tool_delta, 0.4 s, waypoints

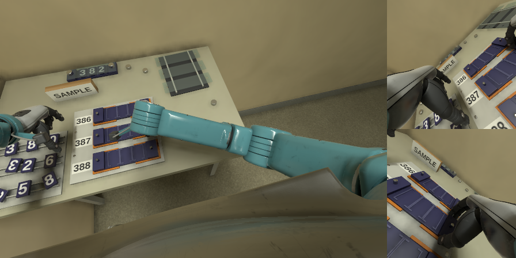R -162 528 301, -10 100 -2, -26 -1 97, 53, tips 15 11 125, 21 79 125, 4 79 124. L -387 454 231, 0 100 0, 25 0 -97, 60, tips 15 4 124, 15 -99 125, 6 -44 74. Base. Camera 556, 0 88 47, 100 0 0

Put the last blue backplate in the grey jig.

R501500482501500500507t500496500i500504500m500503500 L450491498500500499475t500485500i500520500m500500500
